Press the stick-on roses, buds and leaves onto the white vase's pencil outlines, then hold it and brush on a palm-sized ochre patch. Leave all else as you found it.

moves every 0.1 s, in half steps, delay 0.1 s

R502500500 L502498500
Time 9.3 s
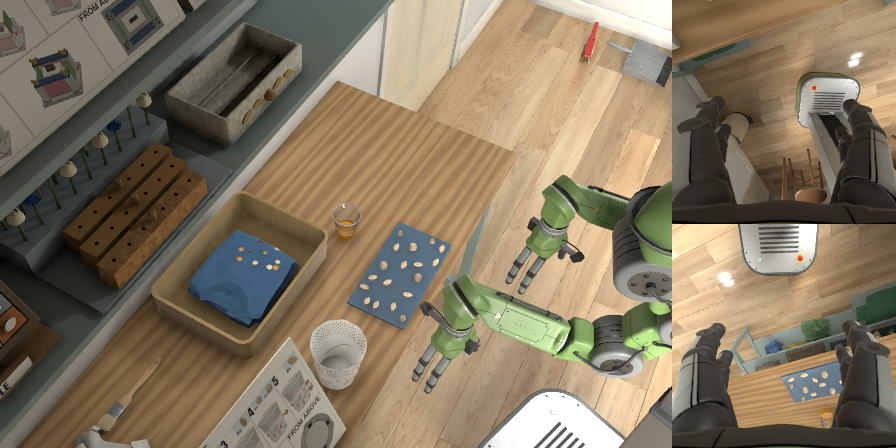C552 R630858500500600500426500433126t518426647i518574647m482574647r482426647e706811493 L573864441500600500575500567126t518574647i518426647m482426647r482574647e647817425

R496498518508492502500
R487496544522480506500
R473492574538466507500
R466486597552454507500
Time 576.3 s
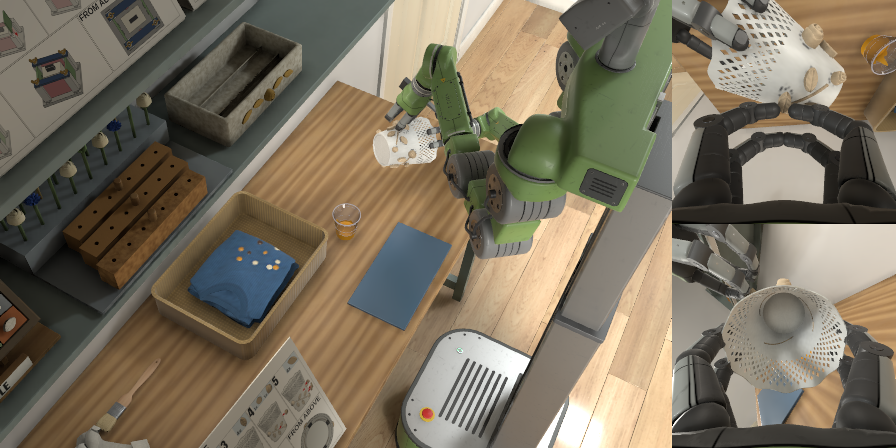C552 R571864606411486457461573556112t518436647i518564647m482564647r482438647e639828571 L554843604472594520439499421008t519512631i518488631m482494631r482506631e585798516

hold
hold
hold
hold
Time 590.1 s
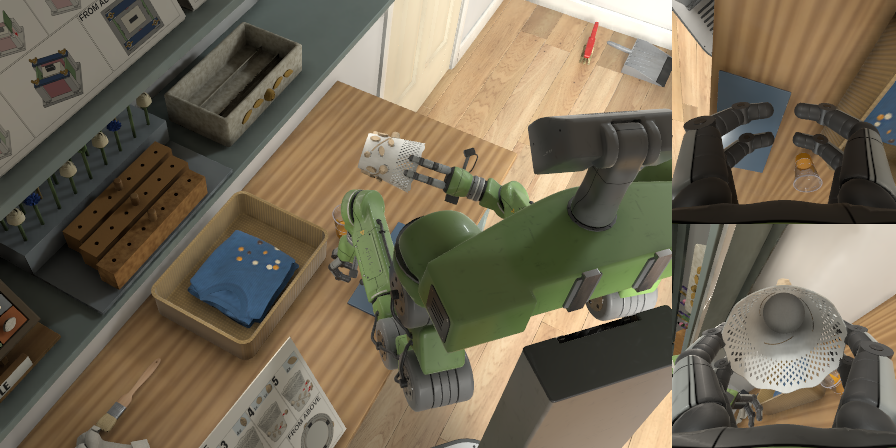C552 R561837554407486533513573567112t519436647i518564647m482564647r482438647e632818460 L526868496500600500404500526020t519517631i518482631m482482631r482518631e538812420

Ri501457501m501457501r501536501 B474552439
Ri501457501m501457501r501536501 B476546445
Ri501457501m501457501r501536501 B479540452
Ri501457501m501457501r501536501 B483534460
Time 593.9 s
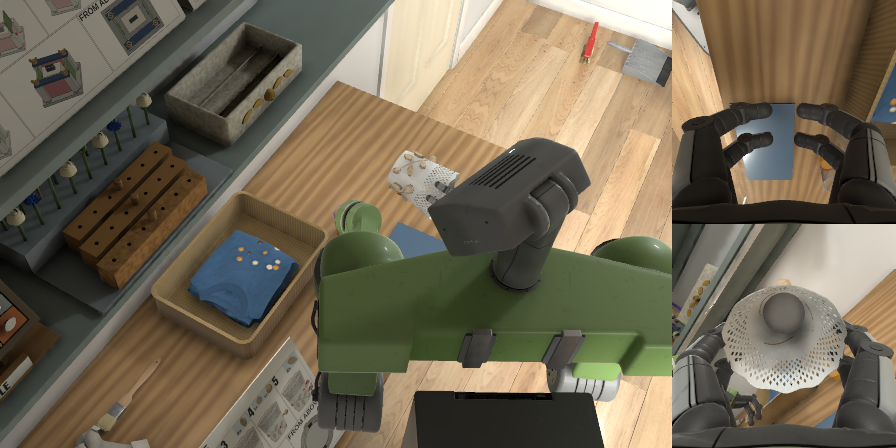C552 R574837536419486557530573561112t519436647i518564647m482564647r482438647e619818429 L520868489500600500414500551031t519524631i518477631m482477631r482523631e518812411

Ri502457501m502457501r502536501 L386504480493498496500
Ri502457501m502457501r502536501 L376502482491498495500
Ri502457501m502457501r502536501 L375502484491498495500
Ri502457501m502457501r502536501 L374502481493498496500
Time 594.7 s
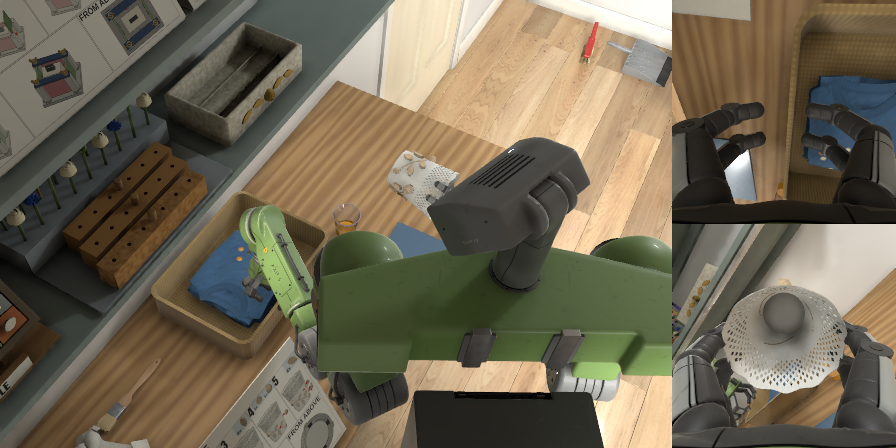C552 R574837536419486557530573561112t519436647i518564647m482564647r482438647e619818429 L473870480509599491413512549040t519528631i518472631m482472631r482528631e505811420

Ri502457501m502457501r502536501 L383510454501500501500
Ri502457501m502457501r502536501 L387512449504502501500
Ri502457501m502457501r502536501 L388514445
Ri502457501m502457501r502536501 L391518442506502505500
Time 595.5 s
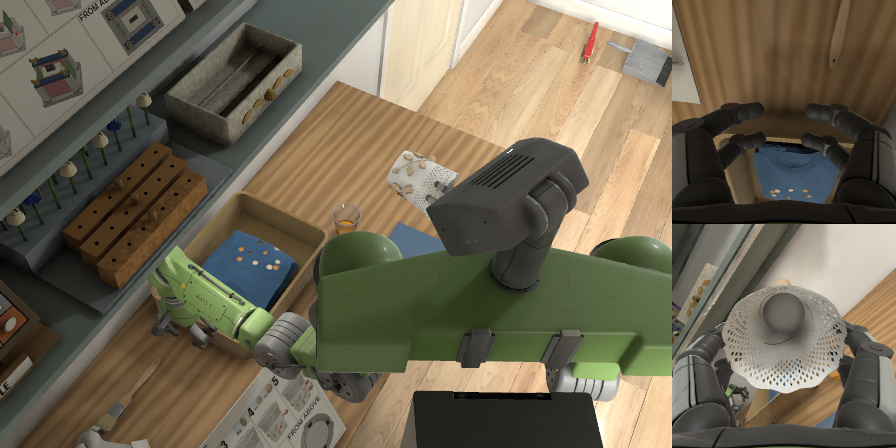C552 R574837536419486557530573561112t519436647i518564647m482564647r482438647e619818429 L427878459508600497414508551040t519528631i518472631m482472631r482528631e486813419

Ri502457501m502457501r502536501 L400536437506500511500
Ri502457501m502457501r502536501 L404542443503500511500
Ri502457501m502457501r502536501 L413546451502500510500
Ri502457501m502457501r502536501 L437542468
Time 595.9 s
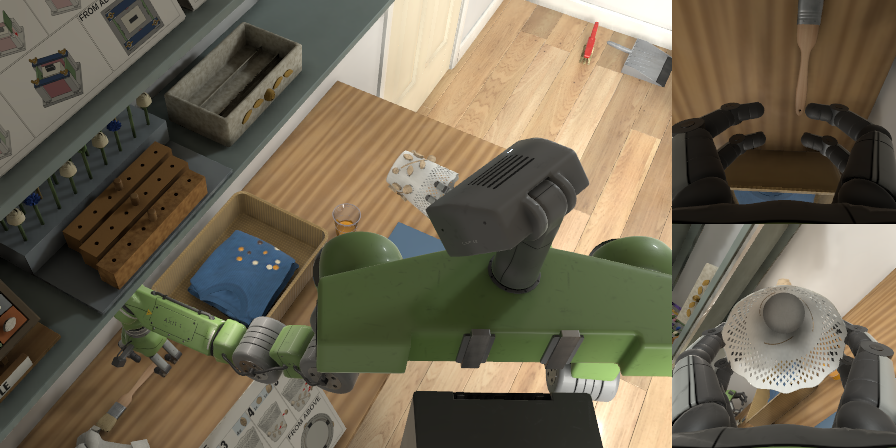C552 R574837536419486557530573561112t519436647i518564647m482564647r482438647e619818429 L409885448503600500414503551040t519528631i518472631m482472631r482528631e477813417

Ri502457501m502457501r502536501 L467532483
Ri502457501m502457501r502536501 L488518495499500504500
Ri502457501m502457501r502536501 L499508499
Ri502457501m502457501r502536501
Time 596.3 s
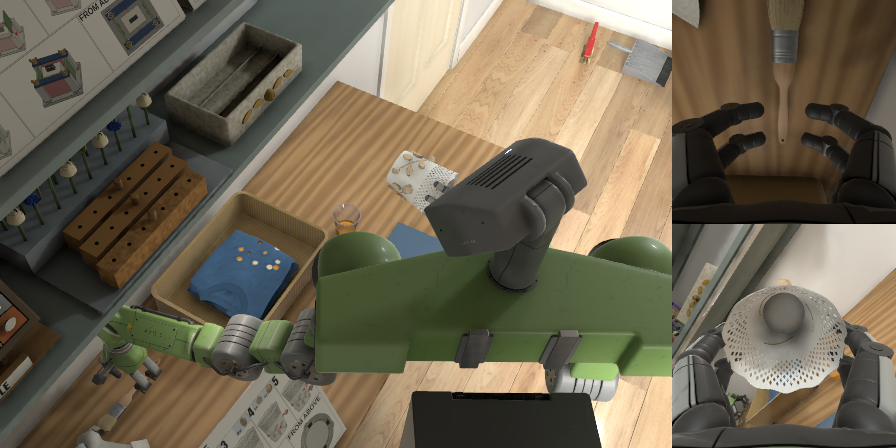C552 R574837536419486557530573561112t519436647i518564647m482564647r482438647e619818429 L400892444501600500414501551040t519528631i518472631m482472631r482528631e470811418

Ri502457501m502457501r502536501
Ri502457501m502457501r502536501
Ri502457501m502457501r502536501
Ri502457501m502457501r502536501 L501500499t500494500i500504500m500504500r500496500
Ri502457501m502457501r502536501 L503510500i500505500m500505500r500495500
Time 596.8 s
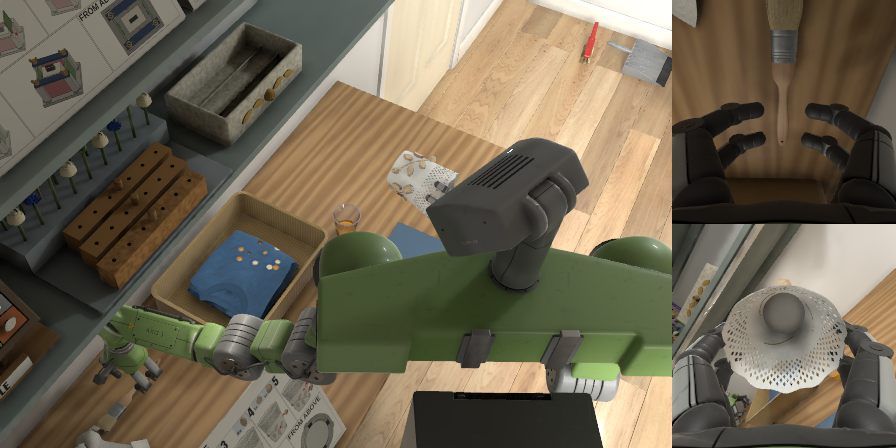C552 R574837536419486557530573561112t519436647i518564647m482564647r482438647e619818429 L400893444500600500414500551040t519528631i518472631m482472631r482528631e470811418

Ri502457501m502457501r502536501 L504522501i500505500m500505500r500495500
Ri502457501m502457501r502536501 L507536501t500499499i500502499m500502499r500498499
Ri502457501m502457501r502536501 L506540503t500497498i500505497m500505497r500495497
Ri502457501m502457501r502536501 L506536500t500502500i500501500m500501500r500499500
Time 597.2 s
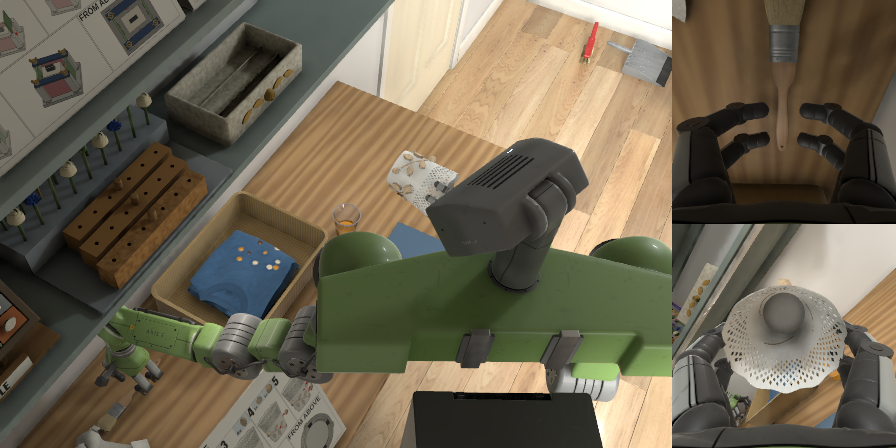C552 R574837536419486557530573561112t519436647i518564647m482564647r482438647e619818429 L401899445501600500414500551030t519523630i518477630m482477630r482523630e468811419

Ri502457501m502457501r502536501 L503526500t499500500i500505499m500505499r500495499
Ri502457501m502457501r502536501 L503516497t500500501i500499501m500499501r500501501
Rt498527503i502457501m502457501r502536501 L503510497m500499501
Ri502457501m502457501r502536501
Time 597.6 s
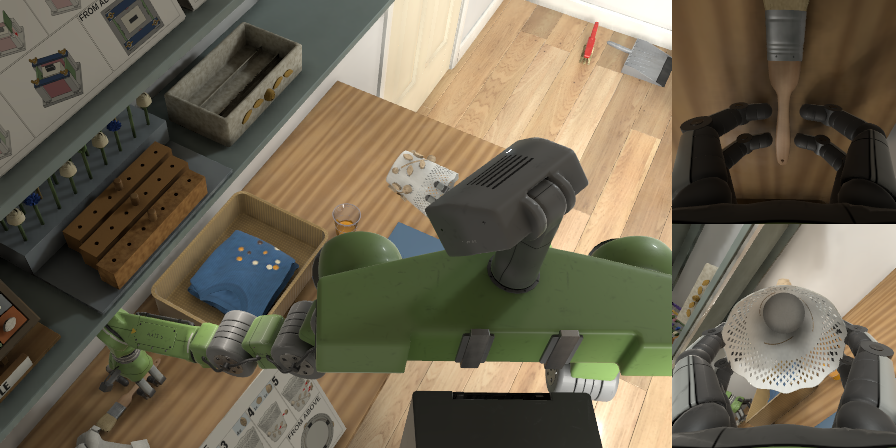C552 R574837536419486557530573561112t519436647i518564647m482564647r482438647e619818429 L401904445501600500414500551026t518522630i518480630m482480629r482520630e467810419

Ri502457501m502457501r502536501
Rt499527503i502457501m502457501r502536501 Li500499501
Ri502457501m502457501r502536501
Ri502457501m502457501r502536501
Ri502457501m502457501r502536501
Ri502457501m502457501r502536501
Ri502457501m502457501r502536501 L504496498
Ri502457501m502457501r502536501
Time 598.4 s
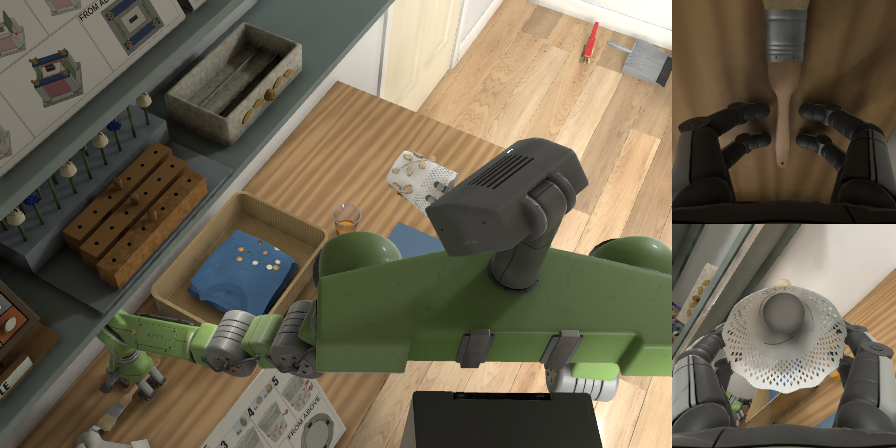C552 R574837536419486557530573561112t518436647i518564647m482564647r482438647e619818429 L401904445500600500414500551028t519522631i518478631m482478631r482521630e467810419

Ri502457501m502457501r502536501
Ri502457501m502457501r502536501 L501498499
Ri502457501m502457501r502536501 Lt500499500i500501500
Ri502457501m502457501r502536501 L501500499t500495500i500505500m500505500r500496501
Ri502457501m502457501r502536501 L501502499
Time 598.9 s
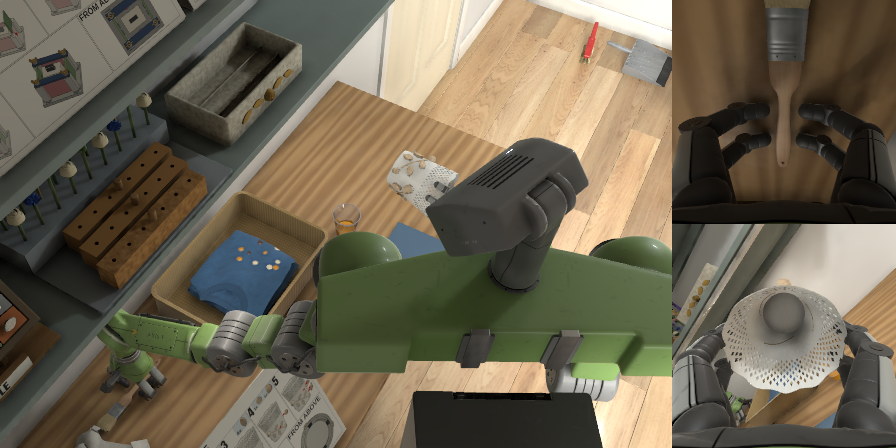C552 R574837536419486557530573561112t518436647i518564647m482564647r482438647e619818429 L401904445500600500414500551025t519520630i518479631m482479631r482521630e467810419

Ri502457501m502457501r502536501 Li500505500m500505500r500495500
Ri502457501m502457501r502536501 Lt500497500i500505500m500505500r500495500
Ri502457501m502457501r502536501 Li500505500m500505500r500495500
Ri502457501m502457501r502536501 Lt500497500i500505500m500505500r500495500
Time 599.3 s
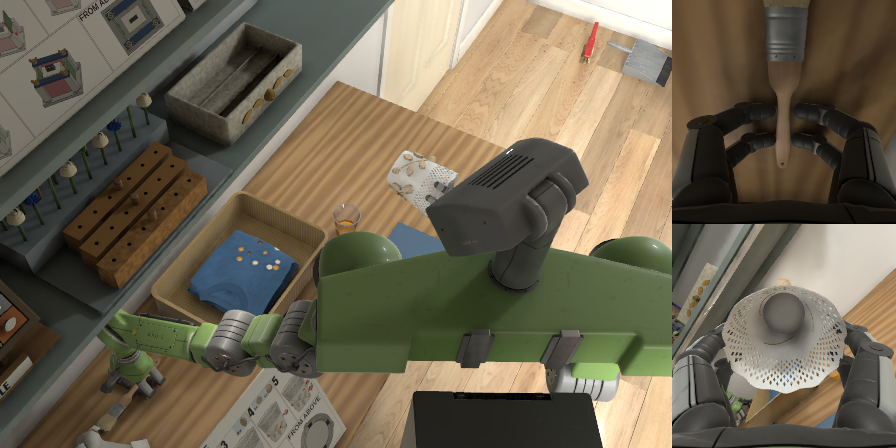C552 R574837536419486557530573561112t518436647i518564647m482564647r482438647e619818429 L401905445500600500414500551014t519515631i518485631m482485631r482515631e467810420

Ri502457501m502457501r502536501 Lt500497500i500505500m500501500r500499500
Ri502457501m502457501r502536501 Lt500497500i500505500r500500499
Ri502457501m502457501r502536501 Lt500496500i500500499
Ri502457501m502457501r502536501 Lt500501500i500501499m500502499r500498499
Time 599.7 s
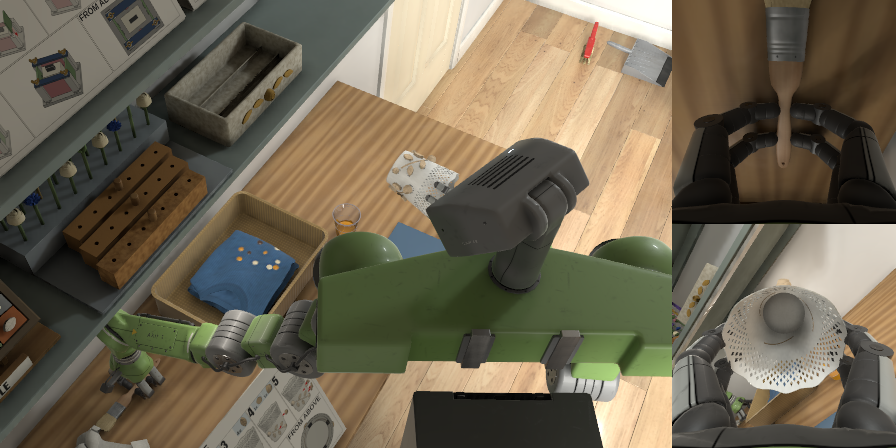C552 R574837536419486557530573561112t518436647i518564647m482564647r482438647e619818429 L401905445500600500414500551008t519512631i518488631m482486631r482515630e467810419

Ri502457501m502457501r502536501 Lt500498498i500506497m500506497r500493498
Ri502457501m502457501r502535501 Li500507497r500494498
Ri502457501m502457501r502535501
Rt500527503i502457501m502457501r502536501 L503498497i500505498
Ri501457501m501457501r501536501 L503492497
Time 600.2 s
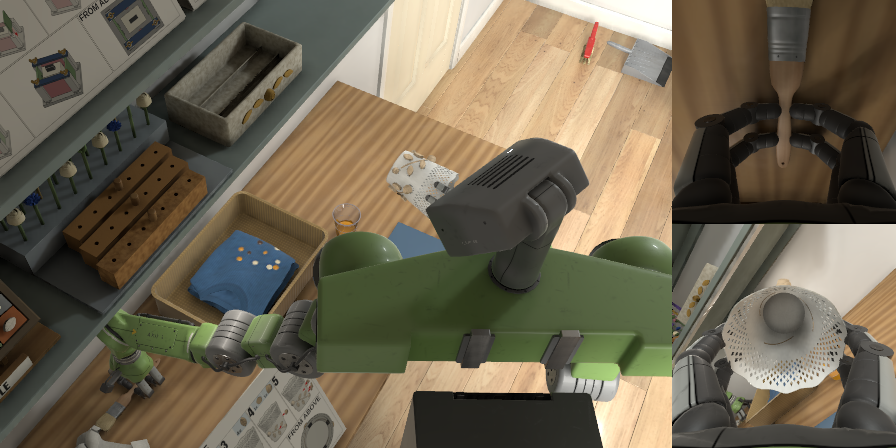C552 R574837536419486557530573561112t518436647i518564647m482564647r482438647e619818429 L401905445500600500414500551007t519512630i518490630m482487630r482514630e467810419

Ri501457501m501457501r501536501 L503484497r500494497
Ri501457501m501457501r501536501 L501474499t500497498i500506497m500506497r500493496
Ri501457501m501457501r501536501 L501468499
Ri501457501m501457501r501536501 L501470499t500495497i500507496m500508496r500491495
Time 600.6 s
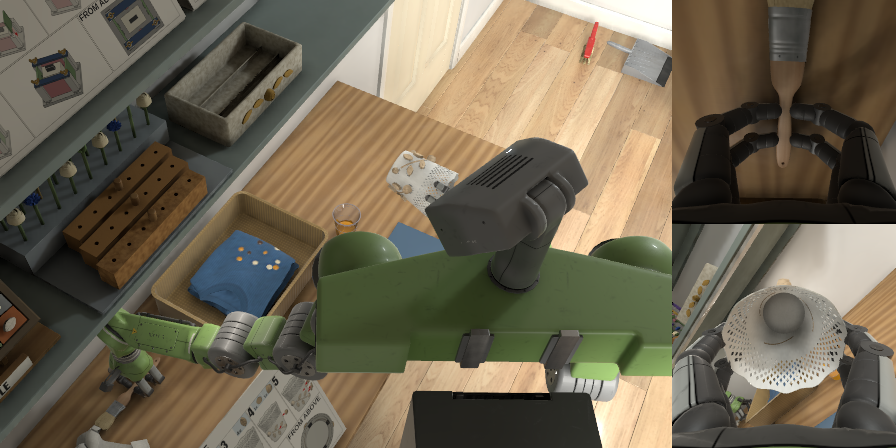C552 R574837536419486557530573561112t519436647i518564647m482564647r482438647e619818429 L401901445500600500414500551007t519513630i518490630m482487630r482514630e469811419

Ri501457501m501457501r501536501 L501476499
Ri501457501m501457501r501536501 L501484499i500509495m500510495r500489494
Ri501457501m501457501r501536501 Lt499494496
Ri501457501m501457501r501536501 L501496499i500510494m500511494r500488493
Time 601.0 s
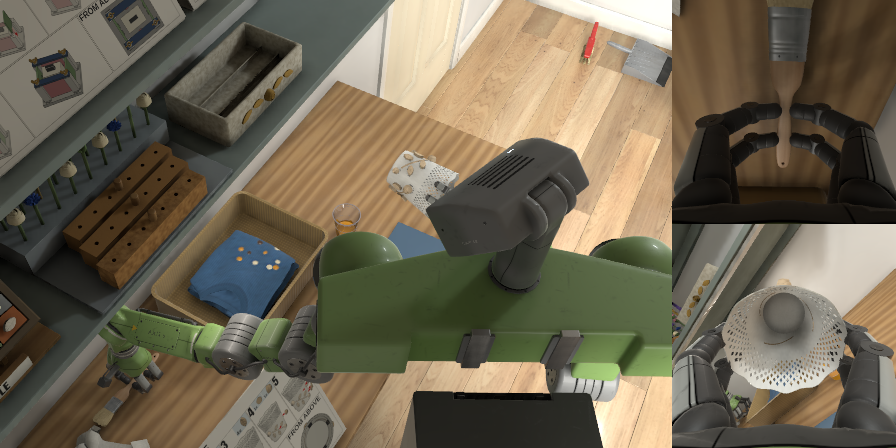C552 R574837536419486557530573561112t519436647i518564647m482564647r482438647e619818429 L401898445500600500414500551007t519513630i518490630m482487630r482514630e470811418

Ri501457501m501457501r502536501
Ri502457501m502457501r502536501 Lt500493495i500511493m500512493r500486492
Ri502457501m502457501r502536501 E489500
Ri502457501m502457501r502536501 Lt501492495i500512493m500514493r500485492 E464501
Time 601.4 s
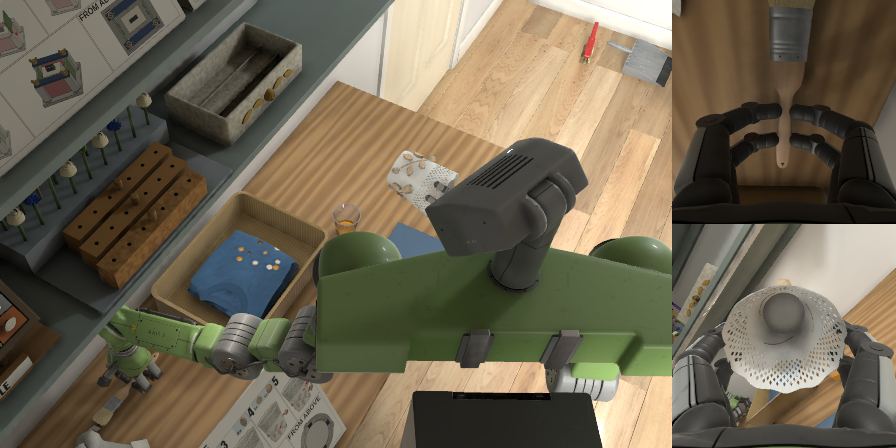C552 R574837536419486557530573561112t519436647i518564647m482564647r482438647e619818429 L401897445500600500414500551007t518512630i518490630m482487630r482514630e470811418

Ri502457501m502457501r502536501 E430503
Ri502457501m502457501r502536501 E401504
Rt499527503i502457501m502457501r502536501 E387505
Ri502457501m502457501r502536501 E395504
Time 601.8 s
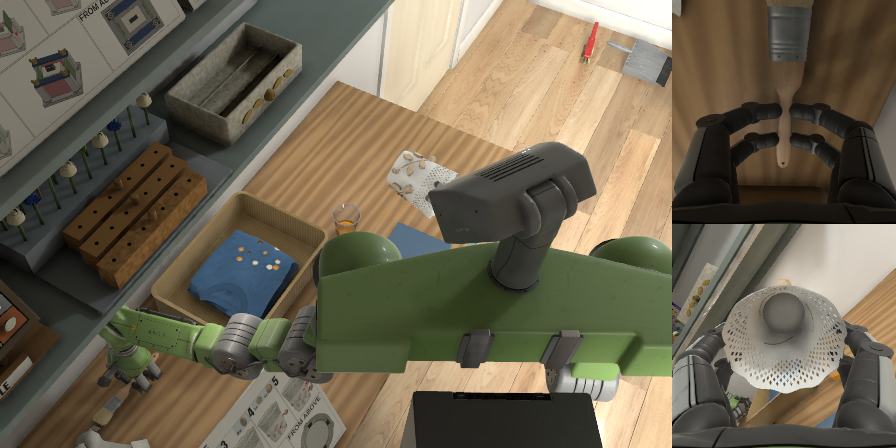C552 R574837536419486557530573561112t519436647i518564647m482564647r482438647e619818429 L401897445500600500414500551006t519512630i518490630m482487630r482514630e470811418

Ri502457501m502457501r502536501 E423503
Ri502457501m502457501r502536501
Ri502457501m502457501r502536501
Ri502457501m502457501r502536501
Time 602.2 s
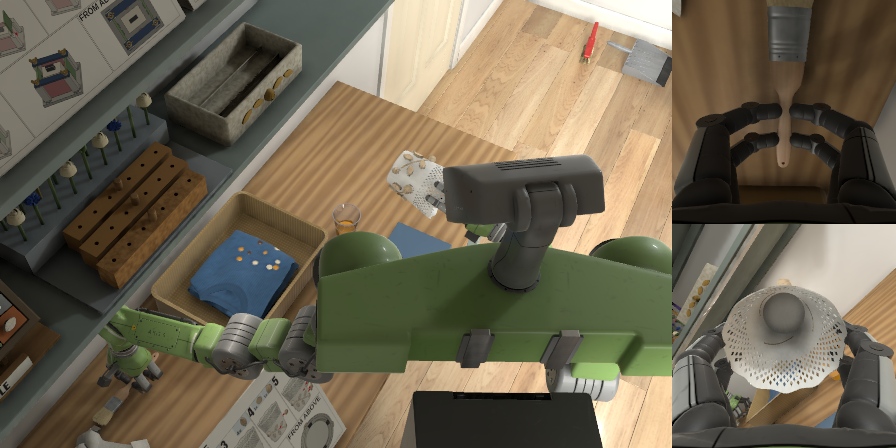C552 R574837536419486557530573561112t518436647i518564647m482564647r482438647e619818429 L401897445500600500414500551006t519512630i518490630m482487630r482515630e470811418

Ri502457501m502457501r502536501
Ri502457501m502457501r502536501 Lm500513493r500484491
Ri502457501m502457501r502536501
Ri502457501m502457501r502536501
R502496498504502497500i502457501m502457501r502536501 L509480505502496500500
R502496500509506491500i502457501m502457501r502536501 L518454516506492499500
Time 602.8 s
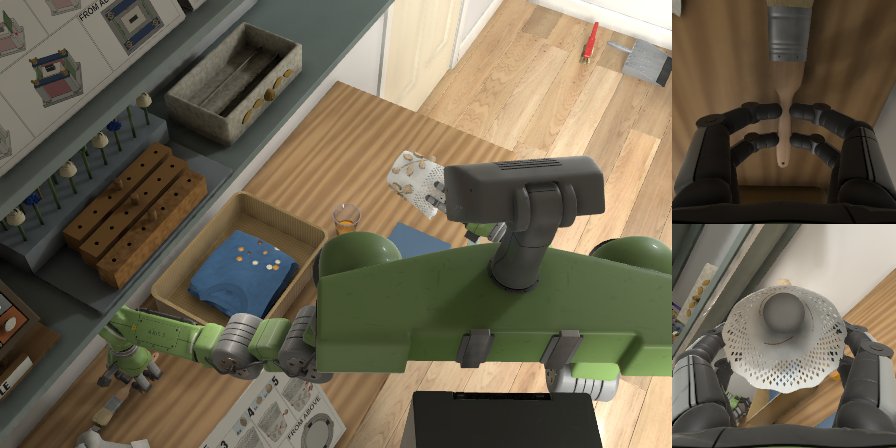C552 R574837536419486557530573561112t518436647i518564647m482564647r482438647e619818429 L401897445500600500414500551006t519512630i518490630m482487630r482514630e470811418

R502494502516510482500i502457501m502457501r502536501 L533434539511484495500
R504494502524516473500i502457501m502457501r502536501 L551424559511476493500
R503492504530520468500i502457501m502457501r502536501 L565424575511470491500
R503492506533520464500i502457501m502457501r502536501 L572428582511468489500
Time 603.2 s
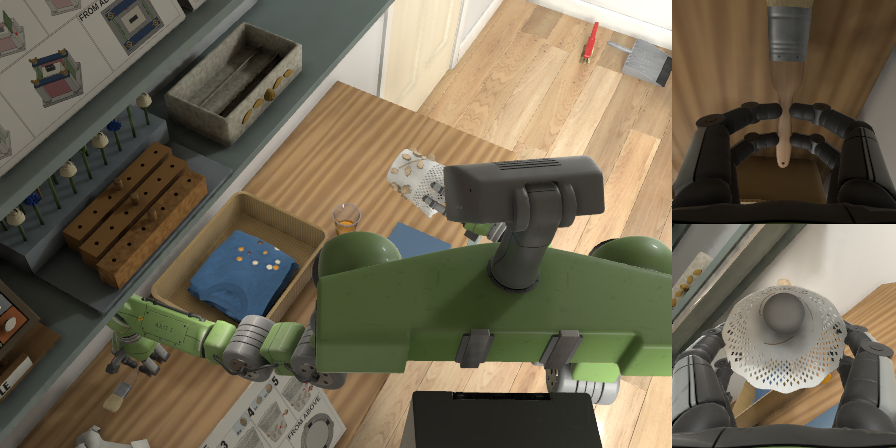C552 R574836538422491562546559566112t518436647i518564647m482564647r482438647e618819424 L409884454502600507408499539006t519512630i518490630m482487630r482514630e478812419

R501492506531520464500i502457501m502457501r502536501 L576438586509468489500e532496518
R501492506531520464500i502457501m502457501r502536501 L577446589505466489500e532498520
R501492504533520464500i502457501m502457501r502536501 L581452591503466490500e531496522
R501492506533520464500i502457501m502457501r502536501e498504488 L585456592503466492500i500512494r500484490e533488522
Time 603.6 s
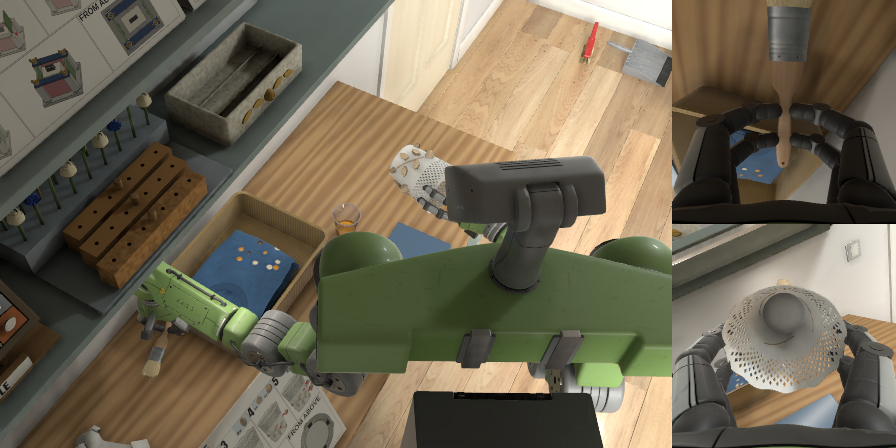C552 R574835540430496571567529568112t518436647i518564647m482564647r482438647e617820419 L424872472506599513401504516006t519512630i518490630m482487630r482514630e486811422

R501494506531520466500i502457501m502457501r502536501e494510481 L589464590503466494500
R501494504531520466500i502457501m502457501r502536501 L591470590502466496500
R504496502530520468500i502457501m502457501r502536501 L592478588502468498500
R501490504528518467500i502457501m502457501r502536501 L594480589504470501500
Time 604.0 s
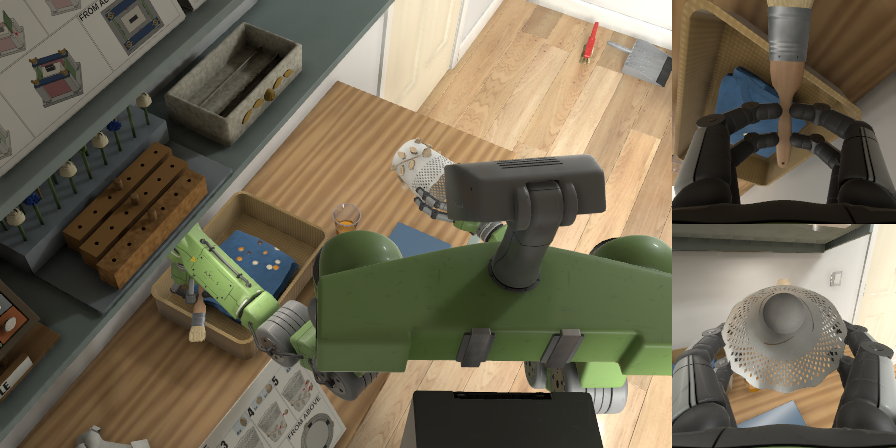C552 R574835541438497579579499562112t518436647i518564647m482564647r482438647e616821416 L439866489505599515400506495006t519512630i518490630m482487630r482514630e491810425

R501494504526516471500i502457501m502457501r502536501 L598490587504474502500
R501494504526516473500i502457501m502457501r502536501 L598492587505476505500
R503496504523514475500i502457501m502457501r502536501 L598498583507478505500
R501494504521514475500i502457501m502457501r502536501 L600500581511478507500
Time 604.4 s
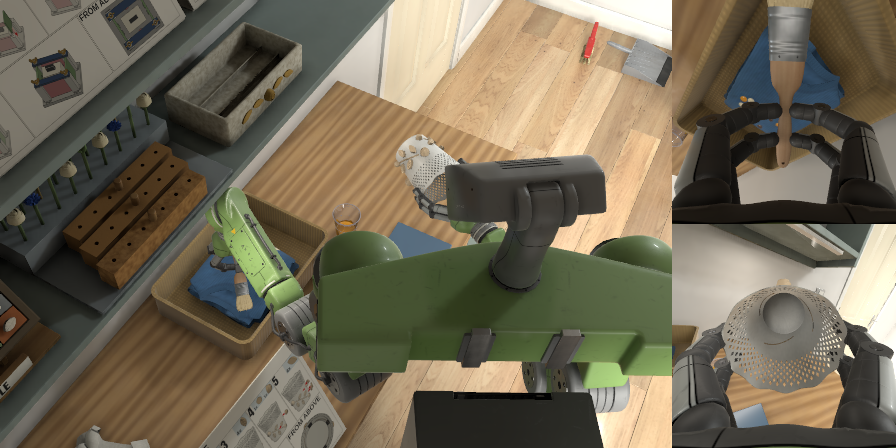C552 R575834543448494585582471549112t518436647i518564647m482564647r482438647e615824414 L458864507499598518403504476006t519512630i518490630m482487630r482514630e499809431

R502494502521512476500i502457501m502457501r502536501 L603502580513480510500
R500494502521512478500i502457501m502457501r502536501 L601502579515484510500
R502494502519510480500i502457501m502457501r502536501 L599498579515484510500
R502496502516510482500i502457501m502457501r502536501 L597496579513484508500
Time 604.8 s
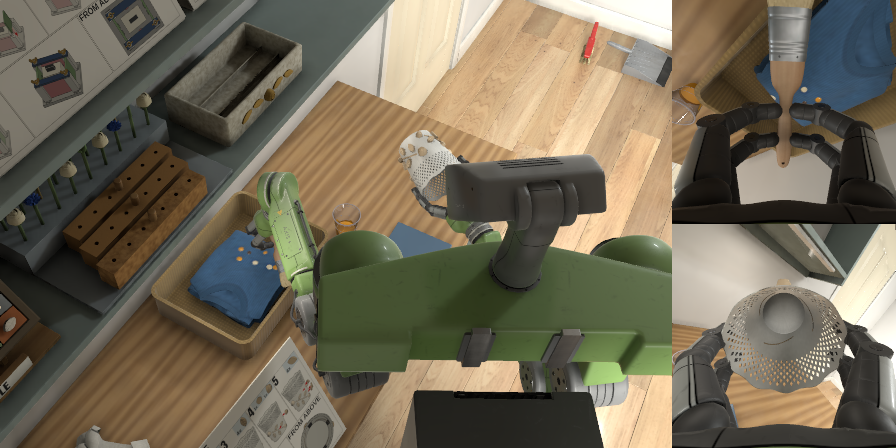C552 R575833545455489589579449534112t518435647i518563647m482564647r482438647e614827414 L480865526489596526408500462006t519512630i518490630m482487630r482514630e509810437

R500496502512508487500i502457501m502457501r502536501 L582492569512486504500
R500494500507504493500i502457501m502457501r502536501 L556492548508490501500
R500496498504502497500i502457501m502457501r502536501 L531492526506494501500
Ri502457501m502457501r502536501 L513494510
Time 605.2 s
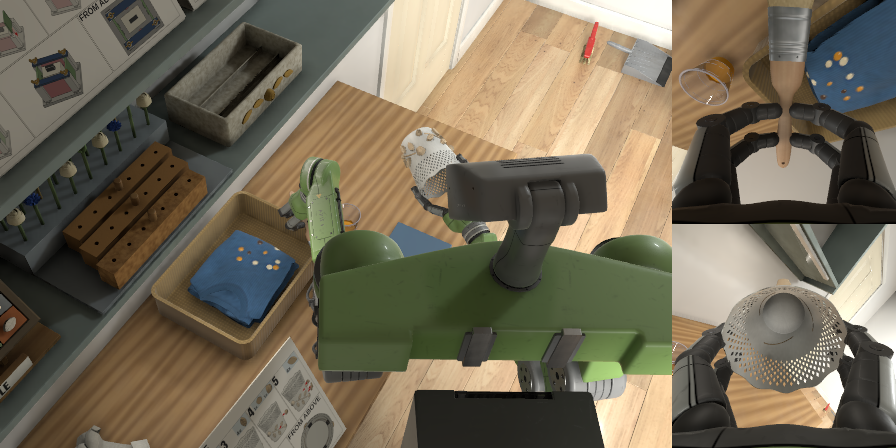C552 R575833545458487590576441527112t518435647i518563647m482564647r482438647e614828414 L495864540483594530412499453006t519512630i518490630m482487630r482514630e514807444

R501496496502500498500i502457501m502457501r502536501 Li500511494r500483489
Ri502457501m502457501r502536501
Ri502457501m502457501r502536501
R500496500502500500500i502457501m502457501r502536501 L500498498
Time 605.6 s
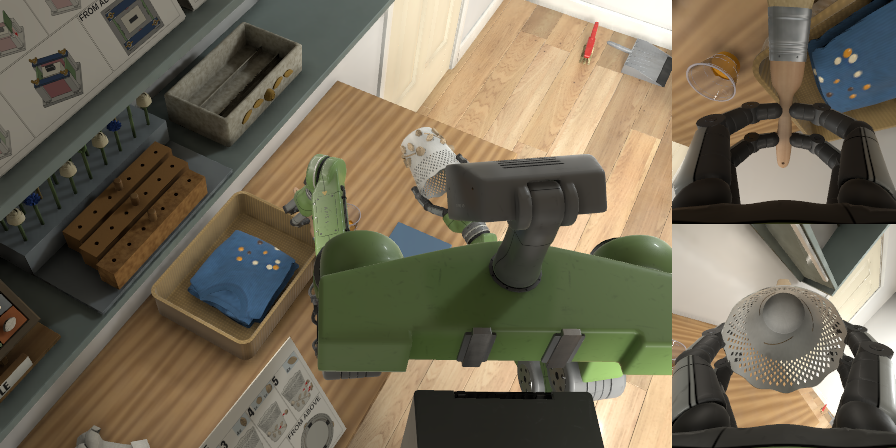C552 R575832545458486590575439526112t518435647i518563647m482564647r482438647e614828414 L496863540483594531412500453006t519512630i518490630m482487630r482514630e514807444

Ri502457501m502457501r502536501
Ri502457501m502457501r502536501
R502498496i502457501m502457501r502536501
Ri502457501m502457501r502536501
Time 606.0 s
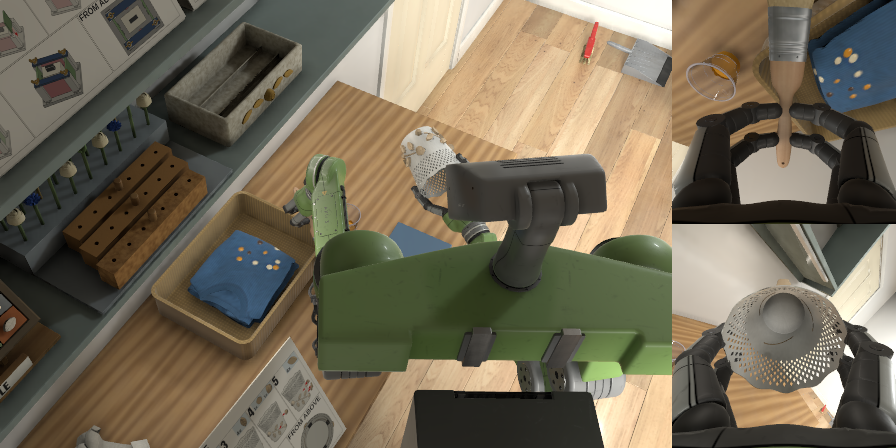C552 R575832546458486590575439526112t518435647i518563647m482564647r482438647e614828414 L496863541483594531412500453006t519512630i518490630m482487630r482514630e514807444

Ri502457501m502457501r502536501
Ri502457501m502457501r502536501
Ri502457501m502457501r502536501 L501498496
Ri502457501m502457501r502536501
Ri502457501m502457501r502536501
Ri502457501m502457501r502536501
Ri502457501m502457501r502536501 L502496500502500500500
Ri502457501m502457501r502536501 L509490509510500503500
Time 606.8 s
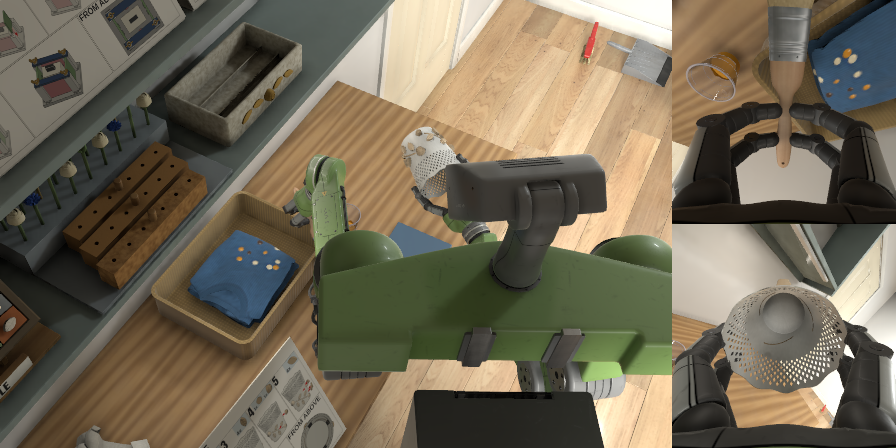C552 R575832545458486590575439526112t518435647i518563647m482564647r482438647e614828414 L496863540483593531412500453006t519512630i518490630m482487630r482514630e514808443

Ri502457501m502457501r502536501 L517482522517502508500
Ri502457501m502457501r502536501 L526474534527504513500
Ri502457501m502457501r502536501 L531468542532504514500
Ri502457501m502457501r502536501 L534468547534504516500
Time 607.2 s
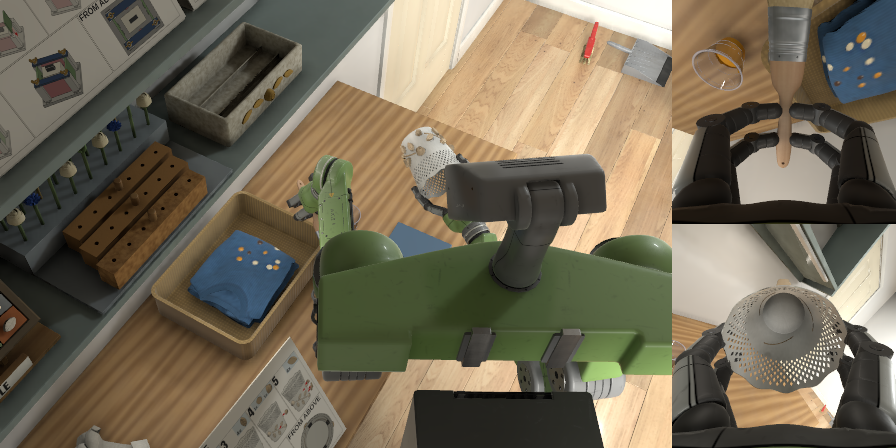C552 R575832545458486590575439526112t518435647i518563647m482564647r482438647e614828414 L499859546478587544411501454006t519512630i518490630m482487630r482514630e517810441

Ri502457501m502457501r502536501 L534466549536506517500
Ri502457501m502457501r502536501 L532468546536506517500
Ri502457501m502457501r502536501 L531470542536506515500
Ri502457501m502457501r502536501 L529474542536504515500
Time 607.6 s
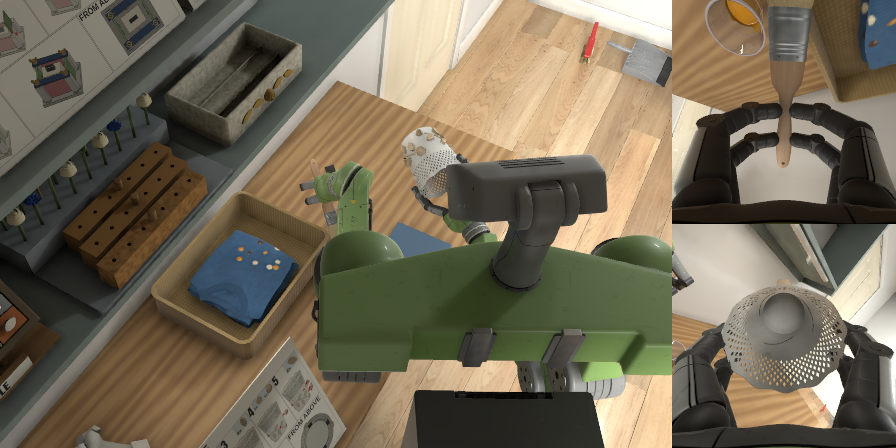C552 R575832545458486590575439526112t518435647i518563647m482564647r482438647e614828414 L506853557471571564409501458006t519512630i518490630m482487630r482514630e520813439

Ri502457501m502457501r502536501 L527476538536504517500
Ri502457501m502457501r502536501 L526478536536504517500i500511495m500512494r500483488
Ri502457501m502457501r502536501 L526482534534504516500
Ri502457501m502457501r502536501 L524488529532504514500
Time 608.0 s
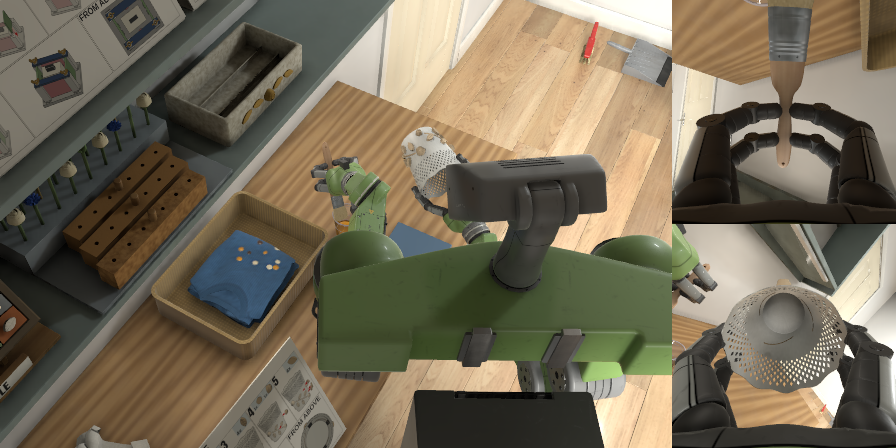C552 R575832545458486590575439526112t518435647i518563647m482564647r482438647e614828414 L511848566466550580408501461006t519512630i518490630m482487630r482514630e523815439

Ri502457501m502458501r502536501 L521494525530504514500
Ri502457501m502458501r502536501 L518506516527504511500
Ri502457501m502457501r502536501 L515518508521504509500
Ri502457501m502457501r502536501 L511536495513504506500
